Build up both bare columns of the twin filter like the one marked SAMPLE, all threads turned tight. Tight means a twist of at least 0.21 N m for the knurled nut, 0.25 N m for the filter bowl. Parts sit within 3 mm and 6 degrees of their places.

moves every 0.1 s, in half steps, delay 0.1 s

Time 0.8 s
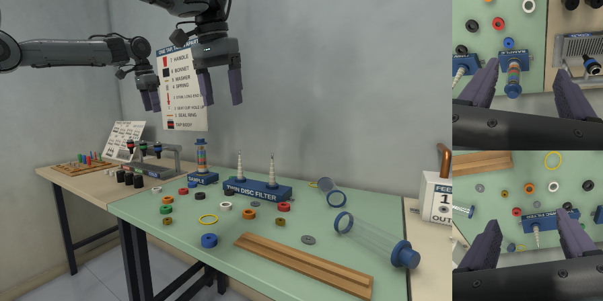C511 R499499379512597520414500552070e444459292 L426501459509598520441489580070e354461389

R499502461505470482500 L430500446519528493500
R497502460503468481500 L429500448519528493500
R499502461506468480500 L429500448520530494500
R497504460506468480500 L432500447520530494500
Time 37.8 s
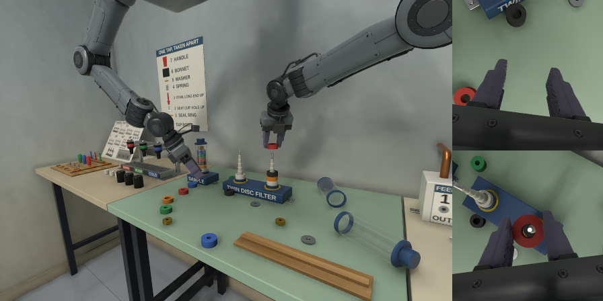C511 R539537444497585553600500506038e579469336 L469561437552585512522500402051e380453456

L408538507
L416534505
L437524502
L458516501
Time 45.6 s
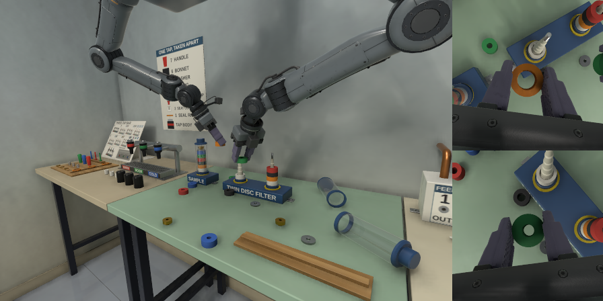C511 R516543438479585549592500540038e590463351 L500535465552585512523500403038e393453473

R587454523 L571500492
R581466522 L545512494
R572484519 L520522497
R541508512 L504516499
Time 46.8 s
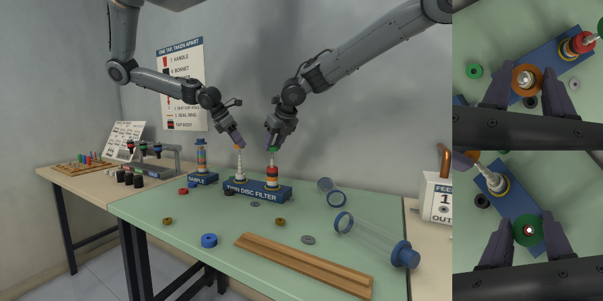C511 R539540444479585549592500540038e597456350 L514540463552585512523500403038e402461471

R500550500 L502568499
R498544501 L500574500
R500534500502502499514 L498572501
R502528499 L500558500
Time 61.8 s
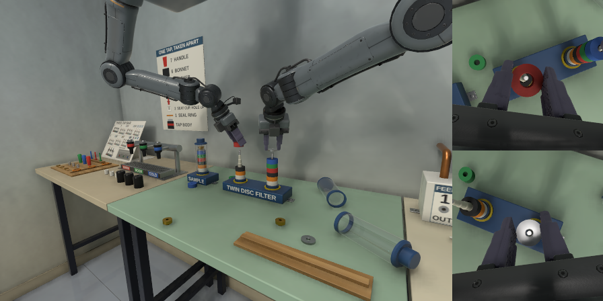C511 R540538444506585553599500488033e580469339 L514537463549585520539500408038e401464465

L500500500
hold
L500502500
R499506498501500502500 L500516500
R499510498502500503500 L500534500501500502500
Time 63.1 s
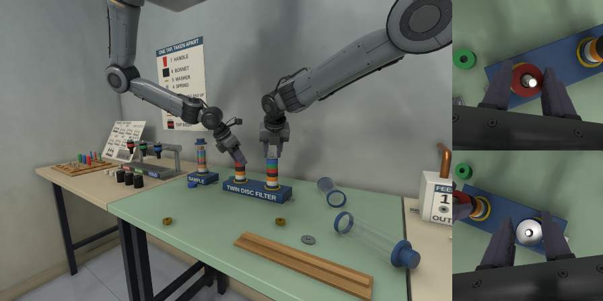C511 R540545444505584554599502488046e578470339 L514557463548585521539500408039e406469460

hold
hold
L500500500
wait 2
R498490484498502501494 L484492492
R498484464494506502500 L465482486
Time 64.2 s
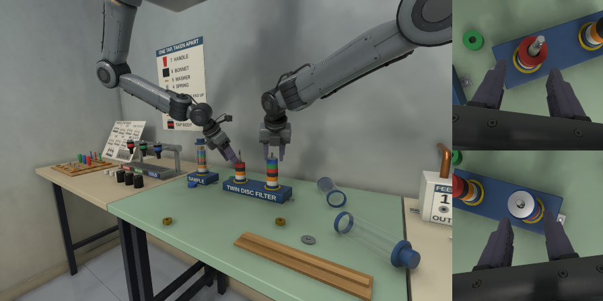C511 R539548430506590543597504477040e577469331 L500551460547585523543500410052e394462461

R496552418473526510500e460510463 L495520574500466500500
R494552415472524509500e459508466 L519534586500464500500
R495552416472524509500 L533538590500464500500
R493552418474524509500 L533542588500466500500
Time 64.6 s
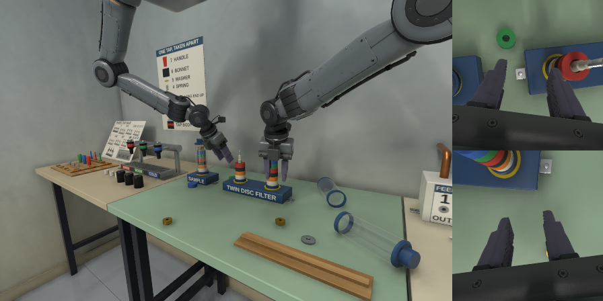C511 R538560412506597522591504458040e568471323 L500556477540585535566500425052e401467460

R491548422476522508500 L527548577502470499500
R493542430476520508500 L520552557500478500500
R493532448483516508500 L511546532500488500500
R495520466489510506500 L504536512
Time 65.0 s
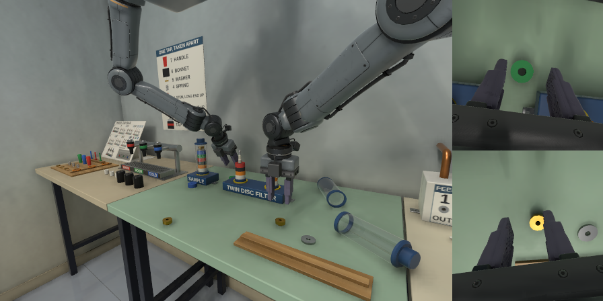C511 R536570395501600504582501443040e560472318 L506567492532585542579500439052e413473458

R497510482494506502500 L500522500
hold
hold
hold
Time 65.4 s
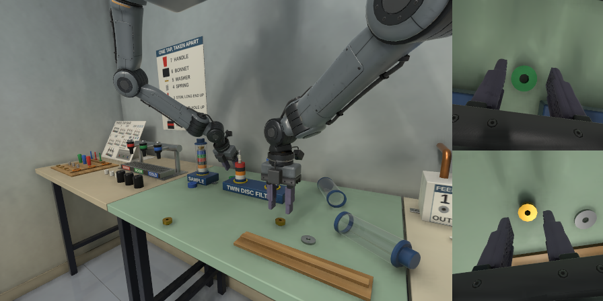C511 R535572392500600500580500440040e558472318 L506571493532585542580500440052e414473458

R501512502 L500514500e507506490
R501526502 L501528502500498500500
R501534502500498500500 L500536500
R501536502 L500538500500500500460
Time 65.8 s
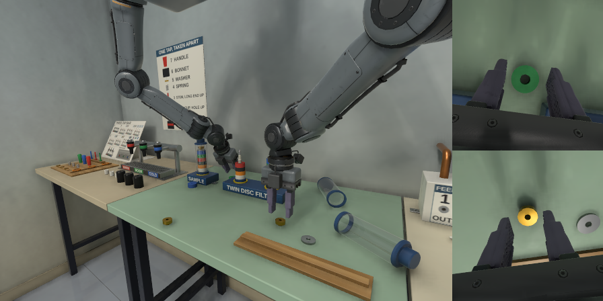C511 R536577392500600500580500440040e558473320 L506576493532585542580500440052e418475456

R500530500 L498532501500500500460
R500520500 L500520500500500500460
R500508500 L500510500500500500460
R500502500 L500504500500500500490
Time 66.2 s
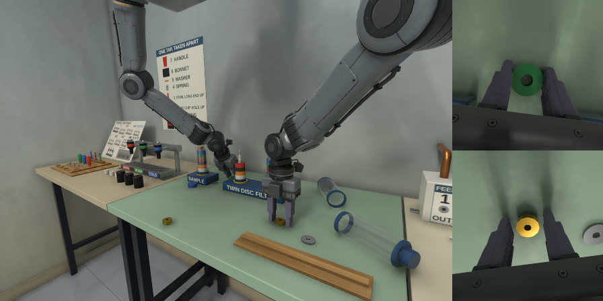C511 R536582392500600500580500440040e558474323 L506581493532585542580500440038e421476455

L500504500500500500490
R500500500500500500460 L500504500500500500490
R500500500
hold
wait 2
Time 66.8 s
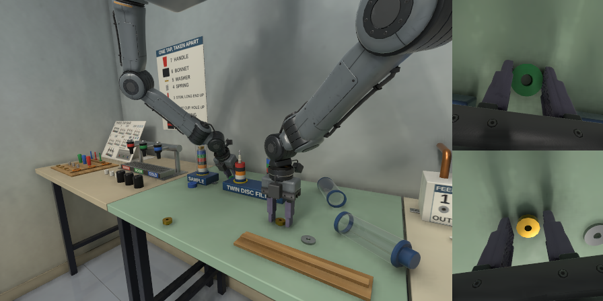C511 R535582392500600500580500440028e558474323 L506581493532585543580500440038e421476455

hold
hold
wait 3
R500480500e495498486 L500484500
R500456500e495492476 L500462500
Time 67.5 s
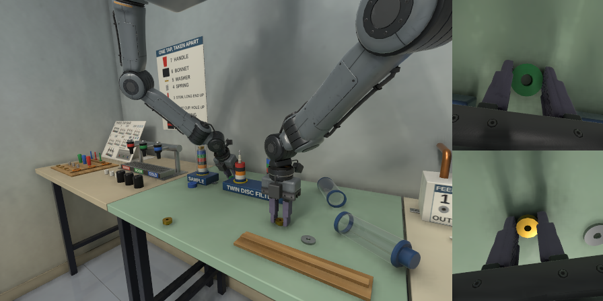C511 R536580392500600500580500440026e558474322 L506579493532585543580500440038e420476455

R500434503e497488472 L500434500
R501418512499502498500e488490471 L502414499
R503410528500506500500 L501404492500504500500
R502410543500510500500 L504402479500508500500
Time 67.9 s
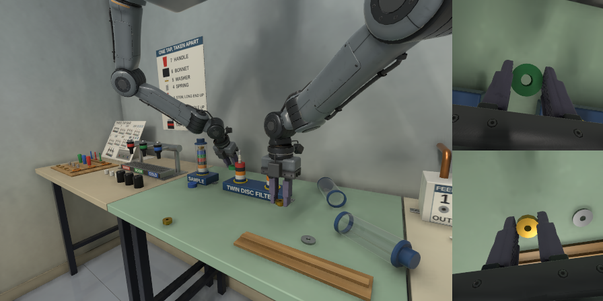C511 R536563395500600501579501439026e554472316 L506561492532585542580500439038e410471459

R504418562499512498500 L509406466500512500500
R506430575497516500500 L515412449500518500500
R507444587498518501500 L517426432500524500500e478488504
R508454594500520500500 L519440418500528500500
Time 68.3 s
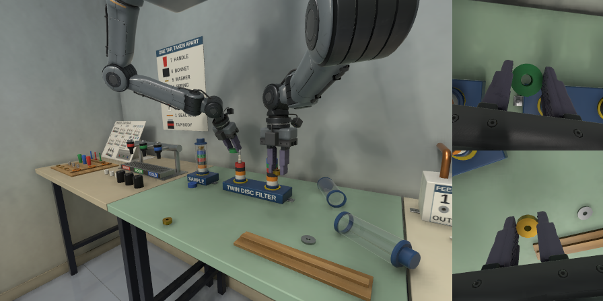C511 R537547411499600500571500430026e534478325 L509542481538585538571500429038e402467461

R510458597499520498500 L523454413500528500500
R509458596500518500500 L523468423500526500500
R507462590500518500500 L515494446500518500500
R504468579500516500500 L507516470500510500500
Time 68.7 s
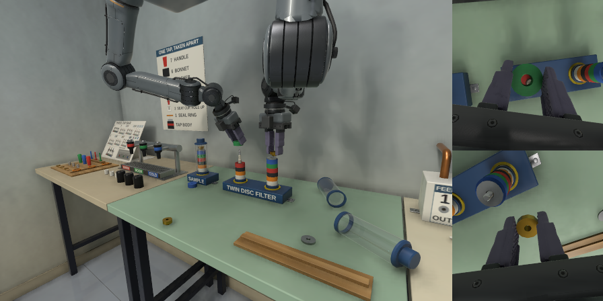C511 R539538432500600499560500420026e528482345 L513535465544585530557500418038e402467462

R504474562502512499500 L503516488
R503482540502508499500
R502492519
hold
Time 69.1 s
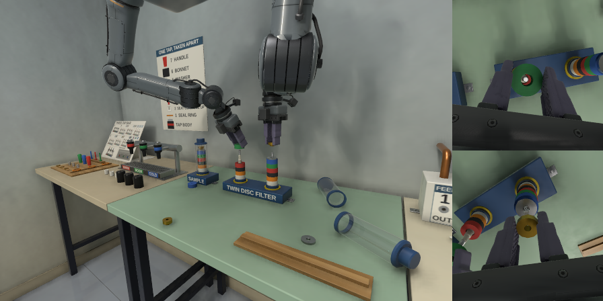C511 R540534442500600500555500417026e529483354 L513537464544585529555500417038e403467462

hold
R502508499 L500512500
R501516502 L500528500
R501526502 L500540500
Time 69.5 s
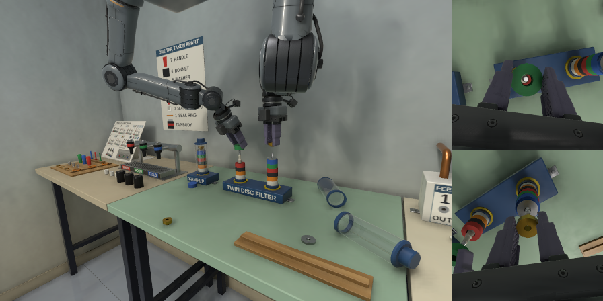C511 R540536442500600500555500417026e530483354 L513541464544585529555500417038e404468461

R500530500 L500546500
R499528498 L500544500
R502520499 L500534500502502499514
R501514502 L500526500
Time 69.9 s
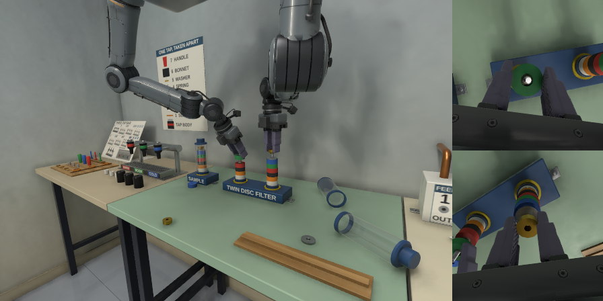C511 R540542442500600500555500417026e533483354 L513550464545584530555500416038e406469460

R498512501 L500520500500500500500
R500508500 L500510500
hold
hold
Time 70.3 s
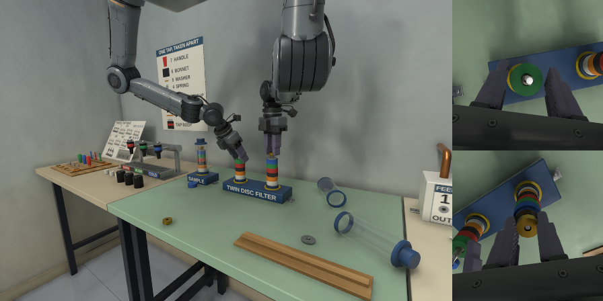C511 R540543442500600500555500417026e534483354 L513552464545584530555500416052e407470460

hold
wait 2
R500500500500548500500 L487492492e485496494
R500500500500594500500 L468488487
R500500500500606500500 L444496489500498500500
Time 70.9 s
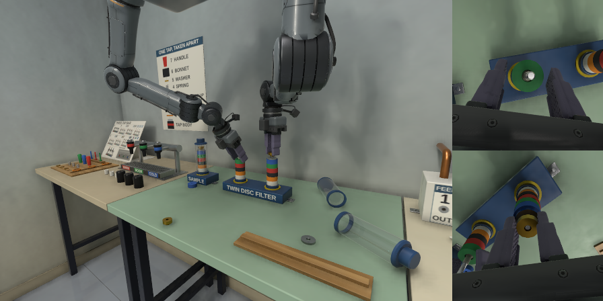C511 R540543442500600500522500403026e535483353 L510551462545584529555500416052e404469459

R500500500500606500500 L427508502500494500500
R500500500500608500500 L418524517500492500500
R498500501501608502500 L417534529500492500500
R498500501500606500500 L418540534500490500500
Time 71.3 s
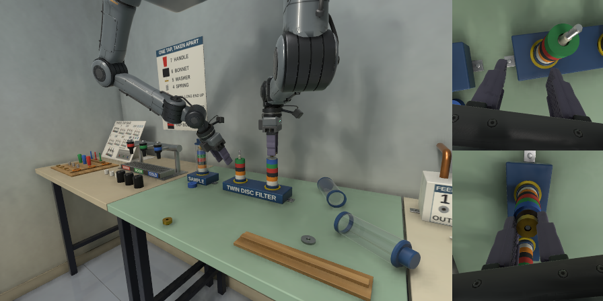C511 R540544441500600500442500418026e535483351 L492556465543585532559500419052e393462460

R498500501500606500500 L415542533500490500500
R498500501501608502500 L415540533498492501500
R500500503500608500500 L416540535498492501500
R500500503500606500500 L424538532500492500500
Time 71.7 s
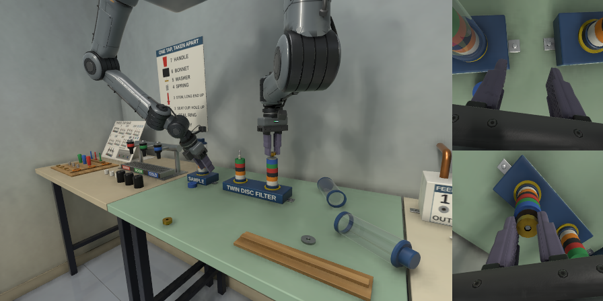C511 R540544441500600500401500488026e536483352 L474565472540585534565500424052e386457461

R500500503501606502500 L433532527500492500500
R500500503500608500500 L450522520500494500500
R500500503500608500500e502500526 L468516514500496500500
R500500503502606499500 L486508508
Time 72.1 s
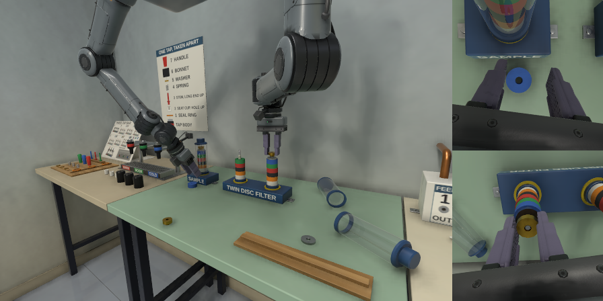C511 R539544441500600500424500566026e537483355 L462570477539585536568499427052e384455461

R501500502500606500500 L497502502
R501500502501608502500
R501500502500608500500
R501500502500606500500e496498518
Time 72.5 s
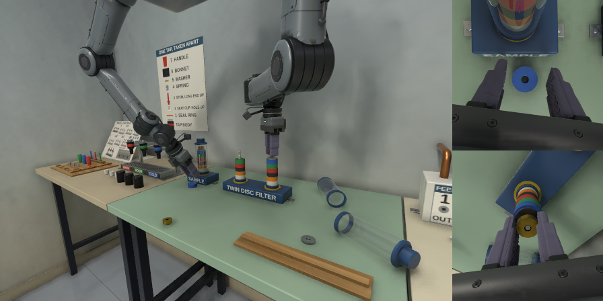C511 R539544441500600500498500600026e537482361 L461571477539585536568500427052e384454461

R501500502500606500500e494498505
R501500502500608500500e498500501
R501500502500608500500e500500500
R501500502500606500500e502500499
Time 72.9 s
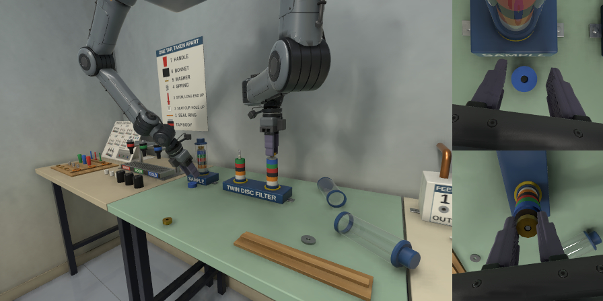C511 R539544442500600500573500569026e536482362 L462571477539585536568499427052e384454461

R503500500500608500500e500500500
R503500500500608500500e501500502
R503500500500608500500e501500502
R500500500500608500500e501498504
